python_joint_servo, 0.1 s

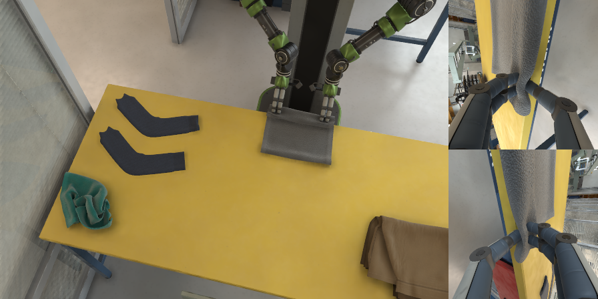R joints -55 -24 82 -20 -48 67, 315 -100 817, 85 0 -53, 53 0 85, 5, tips 0 -10 146, 12 13 148, -12 12 148. L joints -56 -24 81 -20 -49 68, 315 98 818, 85 0 -53, -53 0 -85, 5, tips 0 9 145, 12 -12 147, -12 -13 147. Torso joints 829. Base. Camera 1325 -36 2328, -45 -14 -88, -23 97 -3
right.servo_j([-0.962, -0.427, 1.423, -0.341, -0.841, 1.170])
right.gripper.move(0.005)
right.move_thumb(0.000, -0.010, 0.146)
right.move_index(0.012, 0.013, 0.148)
right.move_middle(-0.012, 0.012, 0.148)
left.servo_j([-0.972, -0.422, 1.421, -0.344, -0.848, 1.180])
left.gripper.move(0.005)
left.move_thumb(0.000, 0.009, 0.145)
left.move_index(0.012, -0.012, 0.147)
left.move_middle(-0.012, -0.013, 0.147)
torso.move(0.829)
base.move(0.000, 0.000, 0.000)

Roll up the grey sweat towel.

right.servo_j([-0.810, -0.426, 1.526, -0.144, -0.992, 0.886])
right.gripper.move(0.000)
right.move_thumb(0.000, 0.008, 0.137)
right.move_index(0.012, -0.004, 0.141)
right.move_middle(-0.012, -0.003, 0.141)
left.servo_j([-0.819, -0.424, 1.525, -0.150, -0.993, 0.892])
left.gripper.move(0.000)
left.move_thumb(0.000, -0.007, 0.137)
left.move_index(0.012, 0.003, 0.141)
left.move_middle(-0.012, 0.001, 0.141)
